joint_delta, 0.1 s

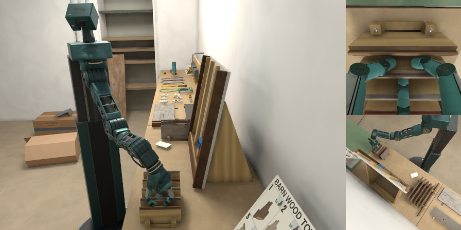R joints -4 52 49 24 -74 152, 652 99 931, -16 8 -98, -82 -57 9, 27, tips 0 -24 153, 21 12 153, -15 9 157. Torso joints 698. Base. Camera 1434 -212 1589, -85 41 -34, 44 90 -2

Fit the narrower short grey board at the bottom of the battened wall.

R500502504499495501485t500505498i495496498m518489491 B500500500
